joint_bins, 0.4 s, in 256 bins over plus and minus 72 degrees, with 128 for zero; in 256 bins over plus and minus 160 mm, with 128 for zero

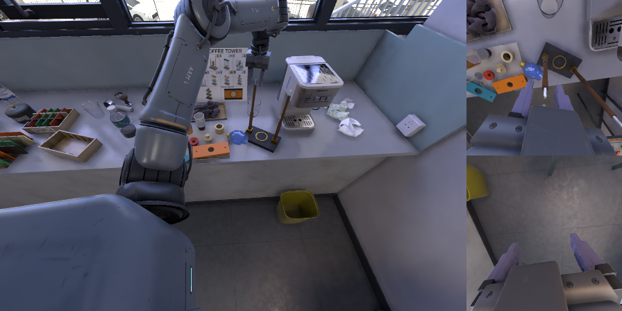R joints 17 0 3 83 -5 -100 3, 530 -256 947, 0 0 -100, 0 -100 0, 94. L joints -30 131 -13 57 -68 55 139, 384 739 1322, 0 1 -100, 90 -44 -1, 40. Torso joints 594. Base. Head 81 55. Camera 172 71 1716, 9 57 -82, 99 -16 0

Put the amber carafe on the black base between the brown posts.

128 128 128 128 128 128 128 255 147 132 109 135 125 133 112 133 127 128 128 128 128 128
